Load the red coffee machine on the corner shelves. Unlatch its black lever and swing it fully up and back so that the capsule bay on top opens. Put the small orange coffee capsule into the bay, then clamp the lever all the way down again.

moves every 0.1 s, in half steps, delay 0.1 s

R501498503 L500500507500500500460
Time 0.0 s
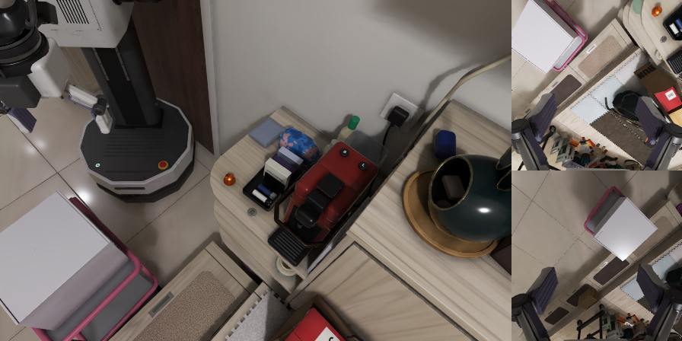C558 R312590346500600500600500505096e308533425 L437590322500600500600500505096e434567395

L512510503499496497460
L535522496497492489460
L561538488497486482460
L579548485496484476480
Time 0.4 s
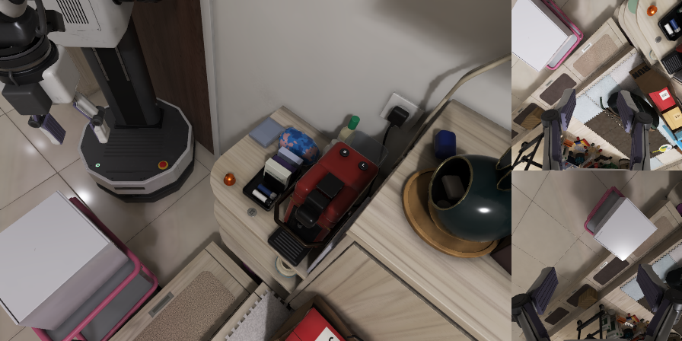C558 R312590346500600500600500505096e308533425 L442593321505600499600496508048e435566395

L590556482493480473500
L592556483490480470500
L592558483488482469500
L593556486487482471500
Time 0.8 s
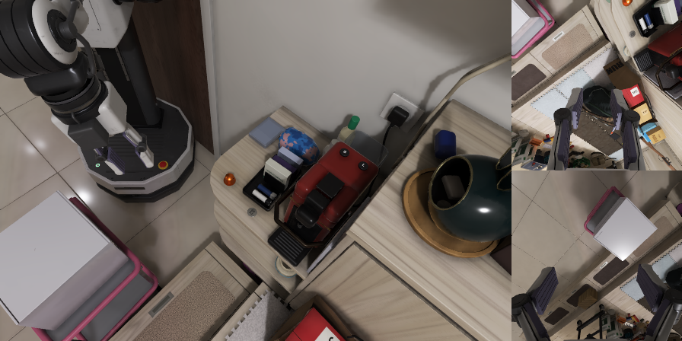C558 R312590346500600500600500505096e308533425 L462606316525597496594476523036e440566396

L593558486487482471500
L592558487487482471500
L593560488485484470500
L592560490484486469500
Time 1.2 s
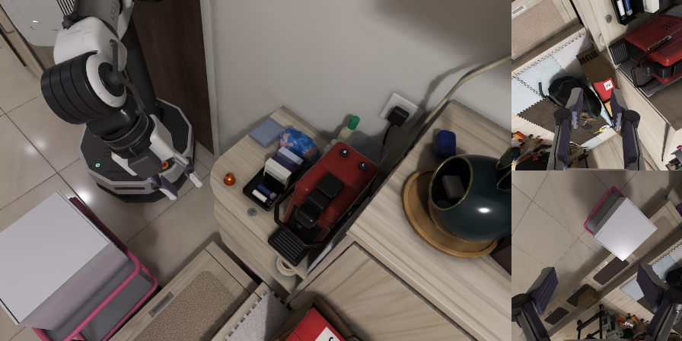C558 R312590346500600500600500505096e308533425 L481618313544590493584462537036e445568395

L591558492483486471500
L591558492483486471500
R498500503 L591560492483488471500
L591560492481490470500
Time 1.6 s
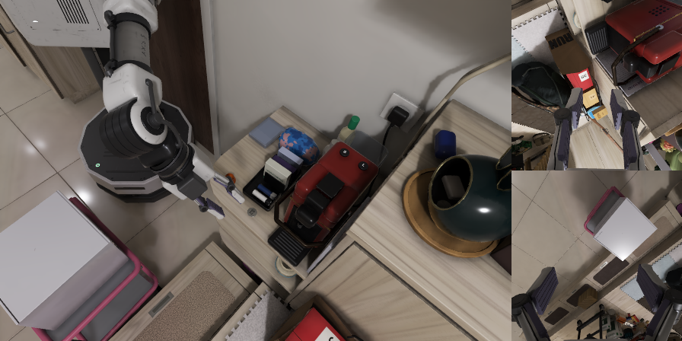C558 R312590346500600500600500505096e308533425 L499630310561578488572451550036e451574394

L589560493480490472500
L582556491480492474500
L570548493482494475500
L552534494486496480500
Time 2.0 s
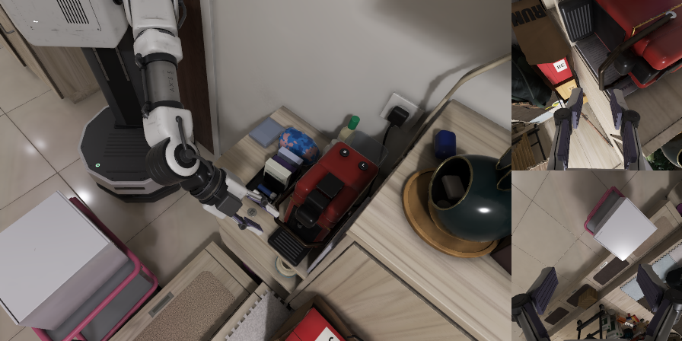C558 R312590346500600500600500505096e308533425 L514641308573566484561447559036e456581391

L532518498489498487500
L512506500
hold
hold
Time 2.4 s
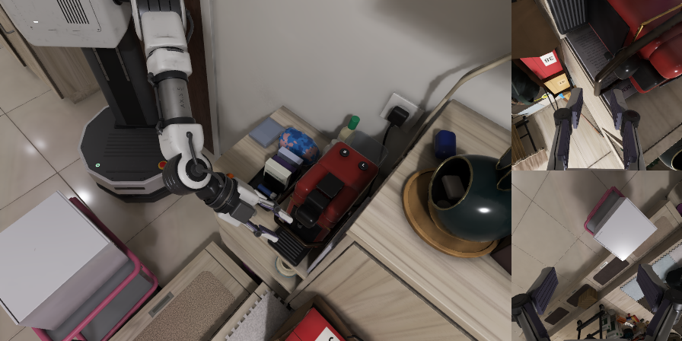C558 R312590346500600500600500505096e308533425 L520645307578559481556446563036e459586390

hold
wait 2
L499496506
hold
hold
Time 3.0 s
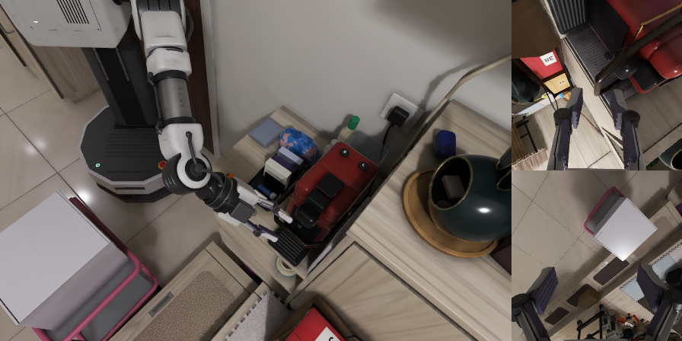C558 R312590346500600500600500505096e308533425 L520645308578559481556446563036e459586390

L498496503
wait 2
L511506502
L523516497
L532524494
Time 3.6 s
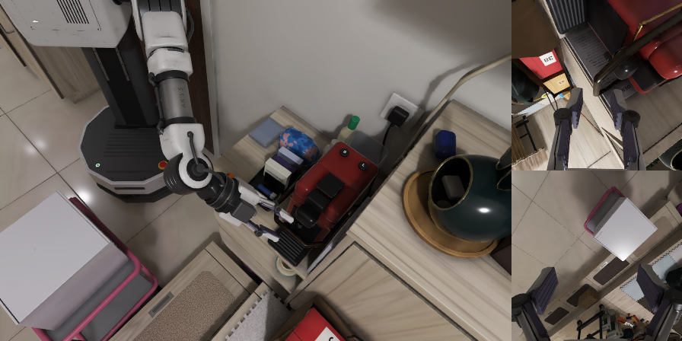C558 R312590346500600500600500505096e308533425 L522646307578559482556446563036e460589390

L532522494
L525518497500502500500
L519512500
L511506502
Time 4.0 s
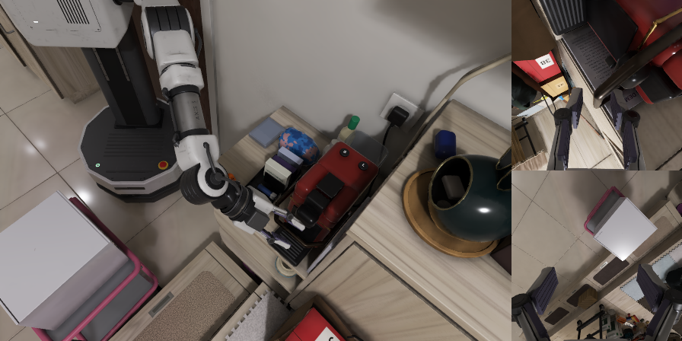C558 R312590346500600500600500505096e308533425 L528651305578560481557446562036e462596388

hold
hold
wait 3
L495496504
hold
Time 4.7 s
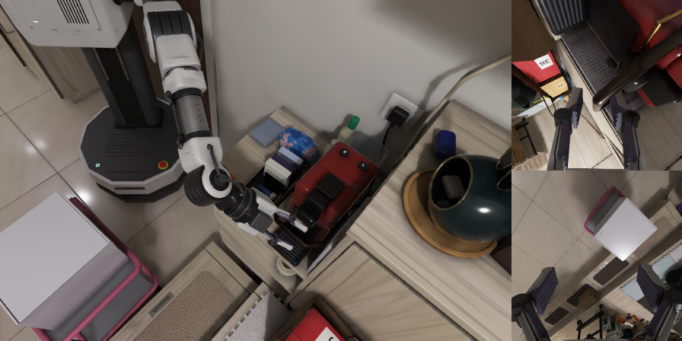C558 R312590346500600500600500505096e308533425 L529651305578560481557446562036e463597388

hold
hold
L499496506500500500464
hold
hold
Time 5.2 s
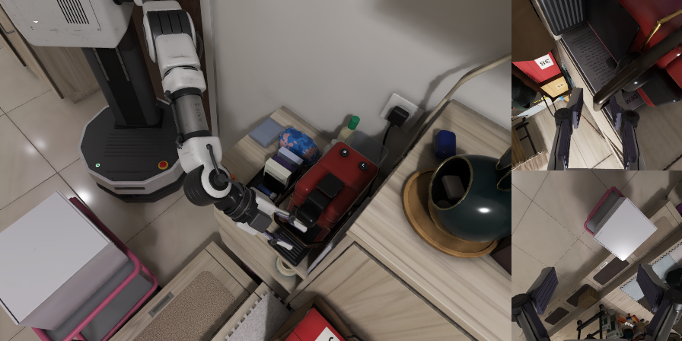C558 R312590346500600500600500505096e308533425 L529651305578560481557446562018e463597388

hold
hold
hold
L497490505496500502500
